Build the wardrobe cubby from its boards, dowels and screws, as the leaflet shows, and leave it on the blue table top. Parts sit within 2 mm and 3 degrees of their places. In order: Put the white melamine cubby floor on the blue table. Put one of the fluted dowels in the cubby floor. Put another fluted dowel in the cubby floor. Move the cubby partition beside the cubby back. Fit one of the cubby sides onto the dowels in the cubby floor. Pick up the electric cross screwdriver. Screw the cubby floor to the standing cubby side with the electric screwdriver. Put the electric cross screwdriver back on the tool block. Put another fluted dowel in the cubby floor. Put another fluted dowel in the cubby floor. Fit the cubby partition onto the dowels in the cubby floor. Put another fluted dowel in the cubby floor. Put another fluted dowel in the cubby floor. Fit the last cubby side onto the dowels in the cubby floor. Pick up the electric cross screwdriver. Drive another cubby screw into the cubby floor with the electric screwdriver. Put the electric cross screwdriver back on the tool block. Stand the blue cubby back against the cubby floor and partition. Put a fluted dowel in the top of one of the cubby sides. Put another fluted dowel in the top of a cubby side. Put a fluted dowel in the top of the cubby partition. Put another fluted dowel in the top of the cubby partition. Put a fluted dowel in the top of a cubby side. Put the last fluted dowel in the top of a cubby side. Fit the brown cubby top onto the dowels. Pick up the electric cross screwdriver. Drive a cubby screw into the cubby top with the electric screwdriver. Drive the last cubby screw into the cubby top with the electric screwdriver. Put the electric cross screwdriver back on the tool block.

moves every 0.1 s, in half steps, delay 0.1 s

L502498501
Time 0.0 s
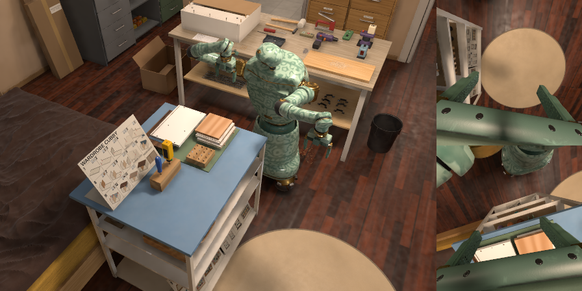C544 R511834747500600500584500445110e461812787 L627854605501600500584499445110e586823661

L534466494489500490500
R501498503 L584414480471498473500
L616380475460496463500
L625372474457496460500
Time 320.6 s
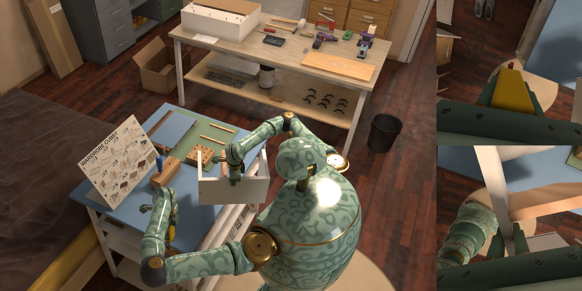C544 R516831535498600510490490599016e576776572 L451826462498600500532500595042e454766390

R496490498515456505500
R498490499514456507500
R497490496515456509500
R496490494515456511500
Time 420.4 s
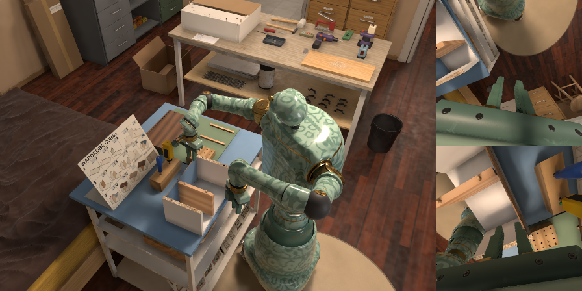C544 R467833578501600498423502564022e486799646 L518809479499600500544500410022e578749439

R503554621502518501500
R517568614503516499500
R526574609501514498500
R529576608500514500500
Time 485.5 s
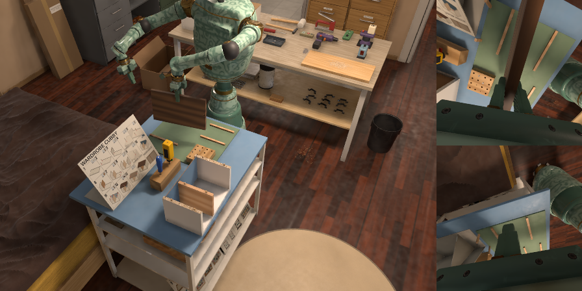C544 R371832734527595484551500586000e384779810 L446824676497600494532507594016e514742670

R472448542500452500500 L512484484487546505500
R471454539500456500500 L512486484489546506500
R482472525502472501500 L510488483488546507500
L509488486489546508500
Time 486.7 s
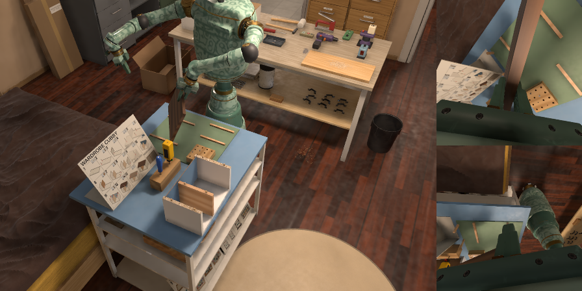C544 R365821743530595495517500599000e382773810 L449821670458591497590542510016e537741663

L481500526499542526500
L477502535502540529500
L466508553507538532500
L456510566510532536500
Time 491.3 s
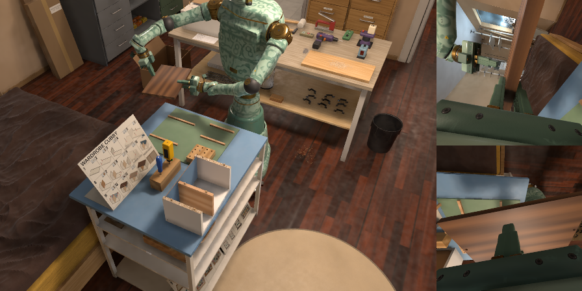C544 R405821736530595494520500598000e424773803 L441834730403501524501600500016e548801680

B476546495
B476548494
B475549494
B474550495
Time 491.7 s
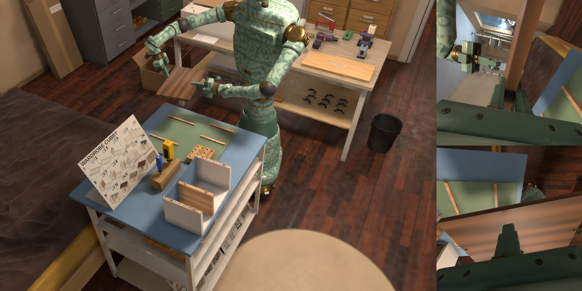C544 R427821732530595493521500598000e447773798 L463834726403501525501600500016e568801673

B474551495
B475551494
B474551494
B474551494
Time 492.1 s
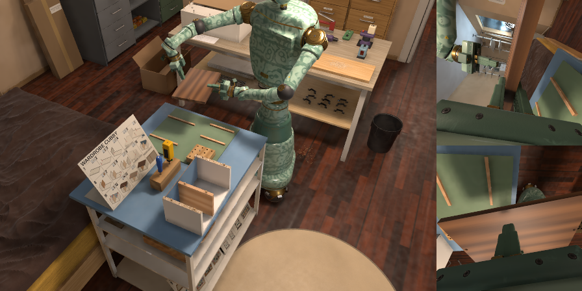C544 R451821727530595493523500597000e472773793 L487834720404501527501600500016e591801666

B474551494
B474551494
B475550494
B476549495
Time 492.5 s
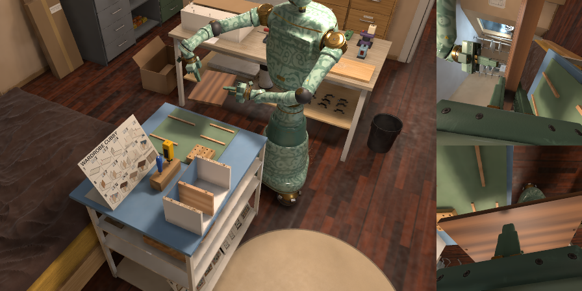C544 R474821721530595492525500597000e497773787 L510834714404501529501600500016e613801658

B476548495
B476546495
B477545495
B479543495
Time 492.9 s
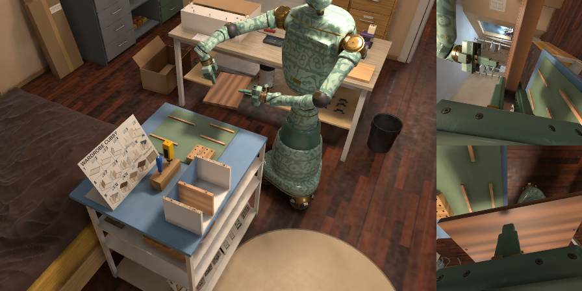C544 R497821715530595492526500596000e520773781 L532834707405501530501600500016e634801650

B480541495
B480538496
B481536496
B483534496
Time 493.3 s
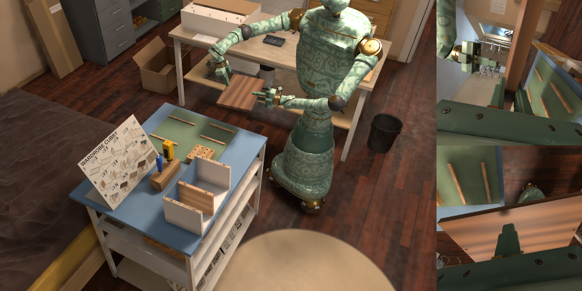C544 R515821710530595491528500596000e539773775 L551834701405501532501600500016e652801643

B485531496
B486528497
B487525498
B489521498
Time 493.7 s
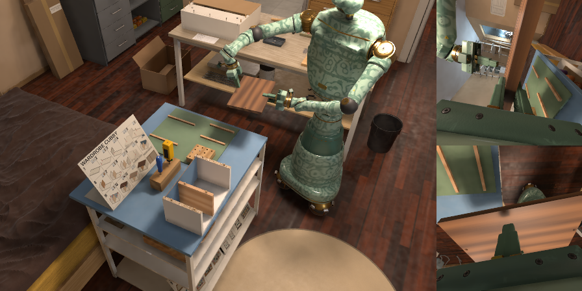C544 R530821706529595491529500596000e554773771 L565834697406501533501600500016e666801637

B490518498
B492516498
B494512498
B496508499
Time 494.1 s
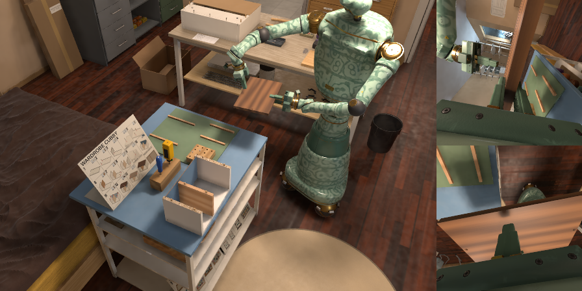C544 R539821704529595491530500596000e565773768 L574834694406501533501600500016e675801633

B497505500
hold
hold
hold
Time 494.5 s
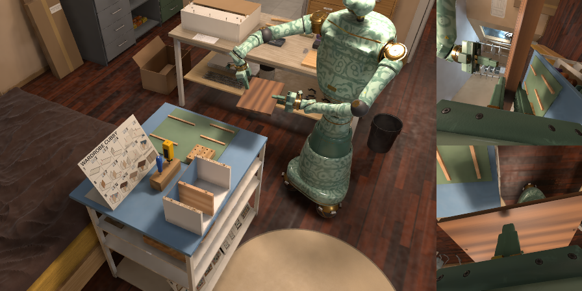C544 R541821703529595491530500596000e566773767 L576834693406501534501600500016e677801633

L502496501
L502496501
B502501500
B503502500
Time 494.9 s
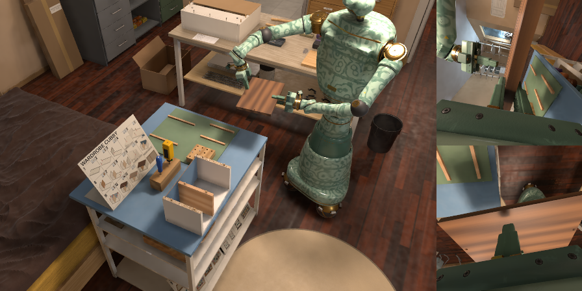C544 R541821703529595491530500596000e566773767 L576835693406501534501600500016e676801632

B504502499
B505502499
B506503499
B508504499
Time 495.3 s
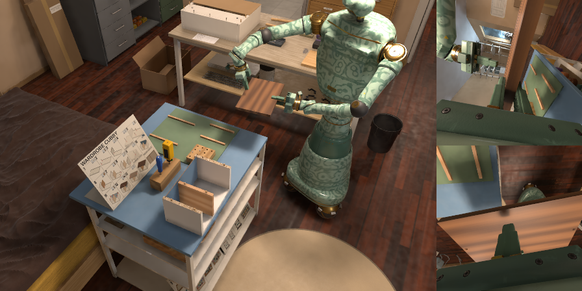C544 R540821701529595491530500595000e565773765 L575835692406501534501600500016e675801630

B509505499
B509505499
B510505499
B512506498
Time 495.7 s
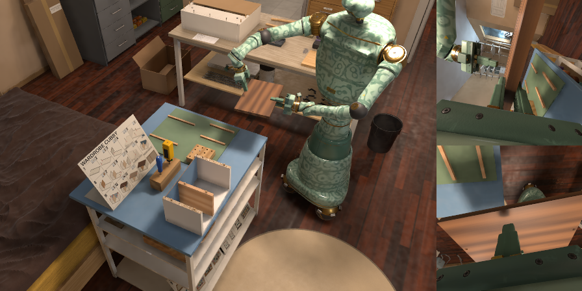C544 R538821697529595491530500595000e564773761 L573835688406501534501600500016e673801626

B513507498
B514507498
B515508498
B515508498
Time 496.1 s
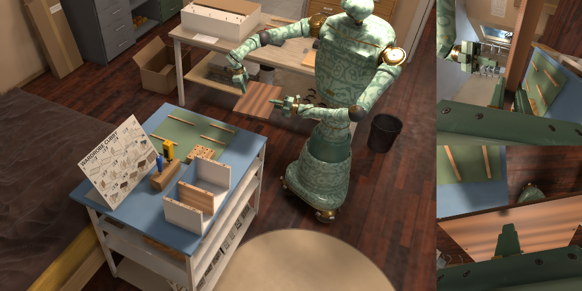C544 R536821693529595491531500595000e562773757 L571835683406501535501600500016e671801621

B516508498
B518509498
B519510497
B519510497
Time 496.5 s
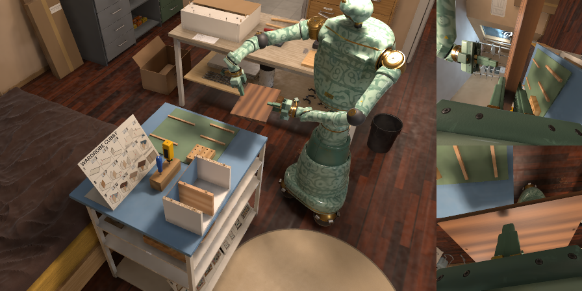C544 R533821686529595490531500595000e559773750 L568835676406501535501600500016e667801614

B520511498
B521511498
B522511497
B523512497
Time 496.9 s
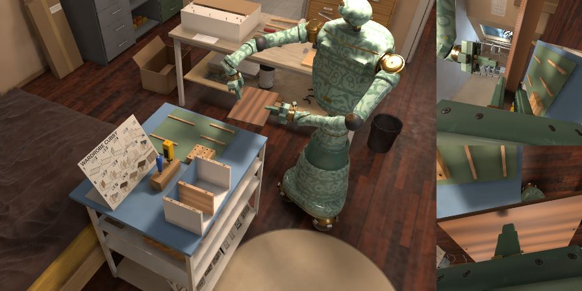C544 R529821678529595490532500595000e556773742 L564835668407501536501600500016e662801605

B523512497
B524512497
B527514494
B528513493
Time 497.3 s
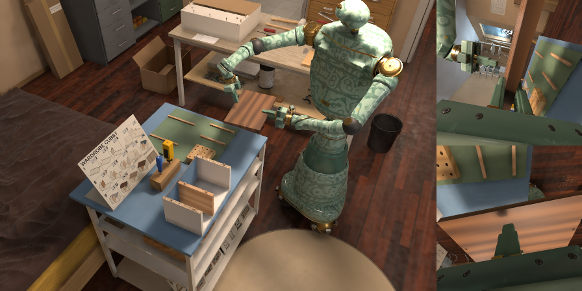C544 R524821672529595489532501595000e551773731 L559834661407501536501600499016e658801594

B527514497
B526515499
B525514497
B526513496
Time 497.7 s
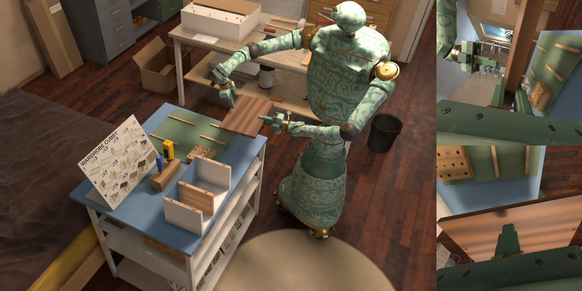C544 R518821656529595490534500594000e545772714 L553834645407500538501600500016e651801576

B527513497
L498504486 B527514497
B528515497
B528515496
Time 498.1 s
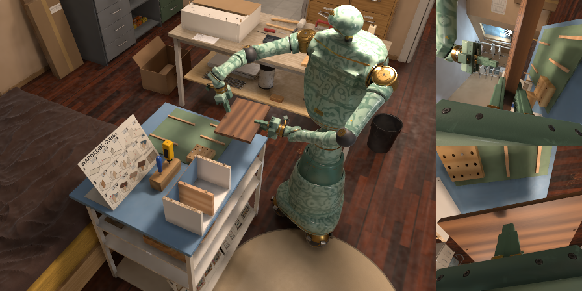C544 R512821648529595489535500594000e541772706 L547834636408501539501600500016e645801567

B528515496
B529515496
B529515496
L499502493 B529515496
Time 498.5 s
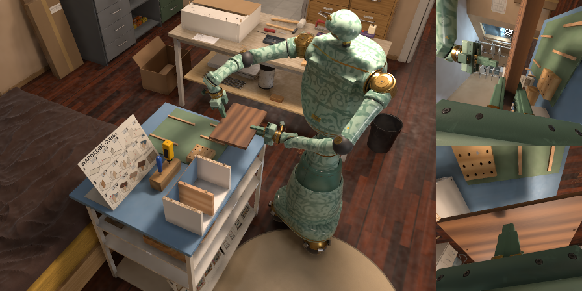C544 R506821637529595489536500593000e535772694 L541834625408501540501600500016e638801554

B530515496
B530516496
B529516496
B529515497
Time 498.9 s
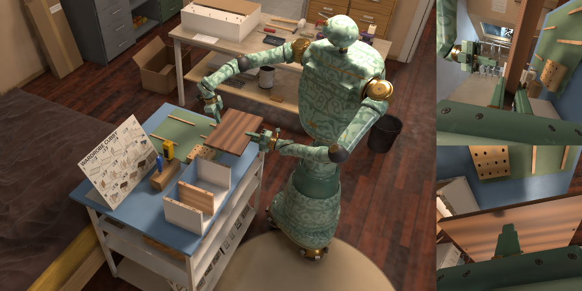C544 R500821626528595488537500593000e530772682 L534834613409501541501600500016e630801541

B529515497
B529515496
B530519500
B530519500
